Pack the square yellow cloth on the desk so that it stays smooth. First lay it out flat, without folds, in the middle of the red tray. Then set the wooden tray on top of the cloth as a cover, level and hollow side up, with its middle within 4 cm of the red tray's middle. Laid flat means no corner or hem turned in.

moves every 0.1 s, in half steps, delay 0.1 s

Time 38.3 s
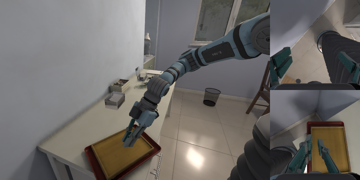C525 R493592338453585477445492583015e563528392 L583556192500600500461500592120e615451174

R500500500500500500540
R500500500500500500540
R500500500500500500540
R500500500500500500540
R500500500500500500540
R500500500500500500540
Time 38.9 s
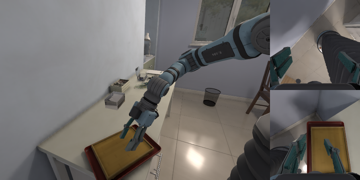C525 R493592338453585477445492583062e563528392 L583556192500600500461500592120e615451174

R500500500500500500538
hold
hold
hold
hold
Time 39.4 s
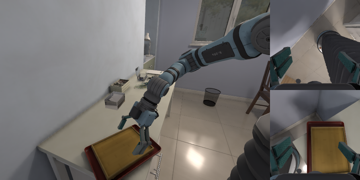C525 R493592338453585477445492583120e563528392 L583556192500600500461500592120e615451174

hold
hold
hold
hold
hold
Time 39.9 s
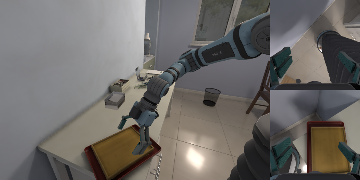C525 R493592338453585477445492583120e563528392 L583556192500600500461500592120e615451174

hold
hold
hold
hold
hold
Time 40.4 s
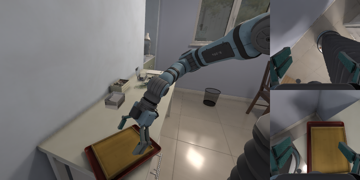C525 R493592338453585477445492583120e563528392 L583556192500600500461500592120e615451174

done
